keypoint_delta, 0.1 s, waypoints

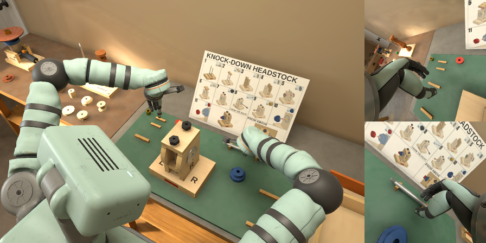R 214 827 608, -9 100 4, 54 2 84, 27, tips 13 20 104, 20 59 106, 5 60 105. L -118 716 710, 6 99 -16, 46 -16 -87, 38, tips 13 -14 104, 20 -65 105, 5 -64 105. Base. Camera 908, -2 74 68, 100 3 0

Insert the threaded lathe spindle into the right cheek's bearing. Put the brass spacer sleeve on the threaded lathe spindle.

R519508520520501488521500498t500499500i500501499m500500500 L476559562506506516485499515t500500500i500500500m500500500 B500500500
